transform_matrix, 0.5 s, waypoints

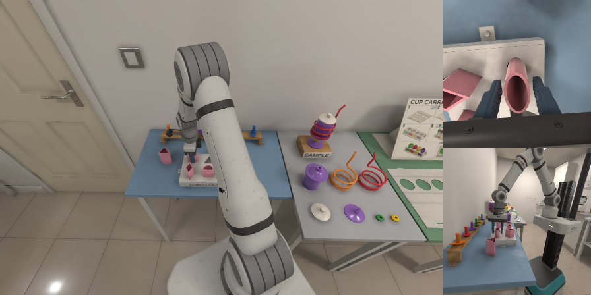R 581 -6 68, 0 0 -100, 90 -43 1, 41. Base. Head -25 48. Camera -4 117 768, 61 -28 -74, -42 -91 0
matrix: 0.429 0.903 0.004 0.581 0.903 -0.429 -0.004 -0.006 -0.002 0.005 -1.000 0.068; gripper: 0.041
base: 0.000 0.000 0.000
head: -0.431 0.829

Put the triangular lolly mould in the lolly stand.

matrix: 0.413 0.911 0.005 0.595 0.911 -0.413 -0.003 0.011 -0.001 0.006 -1.000 0.123; gripper: 0.066
head: -0.428 0.829
